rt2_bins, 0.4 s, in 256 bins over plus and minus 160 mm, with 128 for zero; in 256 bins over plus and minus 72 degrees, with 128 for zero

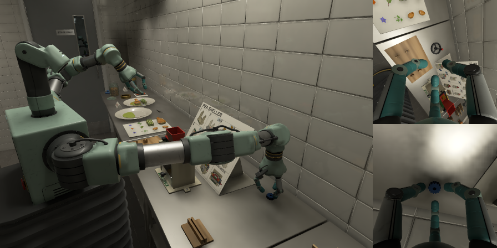R 664 -398 36, 5 -2 -100, 47 88 1, 44, tips 0 -30 146, 25 15 147, -26 15 147. L 527 331 328, 56 -11 -82, 83 -2 56, 36, tips 0 26 147, 22 -13 147, -22 -13 146. Base. Camera -61 -782 618, 58 73 -37, 78 -63 -2

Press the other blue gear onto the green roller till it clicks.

0 129 128 115 128 128 128 177 128 128 128 128 128 128 128 128 128 128 128 128 128 128 128 191 128 128 128 128 128 128 128 128 128 128 128 128
